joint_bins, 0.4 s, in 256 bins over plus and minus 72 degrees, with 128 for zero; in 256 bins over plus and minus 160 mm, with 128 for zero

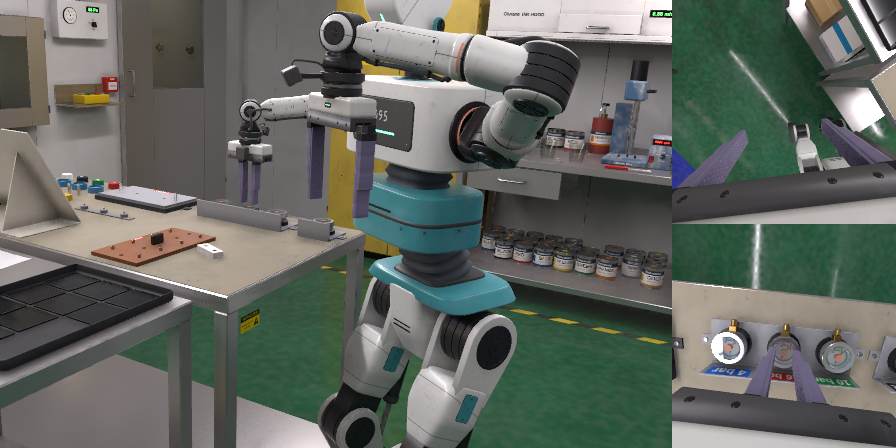R joints 90 127 -98 99 -91 82 125, 129 -661 63, 0 0 -100, -45 89 0, 29. L joints 124 51 -100 113 -64 98 -118, 382 219 271, 0 0 -100, 0 -100 0, 128. Torso joints 361. Base. Camera 952 1119 512, -52 -82 -25, -85 52 5

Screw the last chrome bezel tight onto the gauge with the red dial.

128 128 127 128 128 127 128 26 128 128 128 128 128 128 128 255 128 128 128 128
